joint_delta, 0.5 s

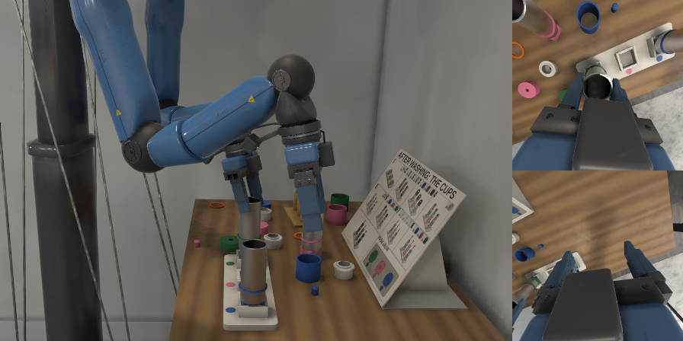R joints 17 14 110 0 -110 -17, 524 -353 292, 24 -8 -97, -1 -100 7, 94. L joints -41 -12 117 -6 -88 19, 354 11 171, 28 -10 -95, -35 -94 0, 51. Torso joints 818. Base. Camera 558 -1164 586, -16 95 -27, 98 17 3

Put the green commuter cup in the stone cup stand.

L500497490500512501490 B500500500
